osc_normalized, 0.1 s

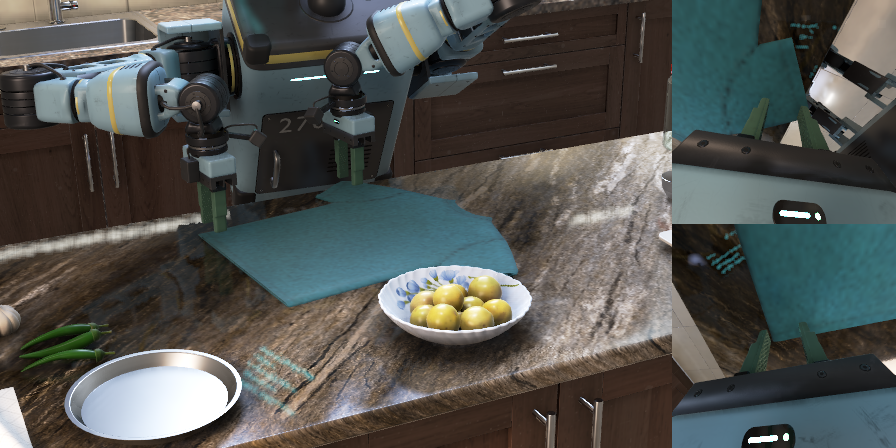R 392 -283 891, 0 0 -100, 97 23 0, 41. L 254 -2 890, 0 0 -100, -97 -24 0, 41. Base. Camera 2039 -546 1536, -89 26 -37, 29 96 -3

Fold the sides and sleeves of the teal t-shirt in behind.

[0.006, -0.001, -0.006, 0.000, 0.000, 0.000, 0.25, 0.009, -0.005, -0.013, 0.000, 0.000, 0.000, 0.25, 0.000, 0.000, 0.000]
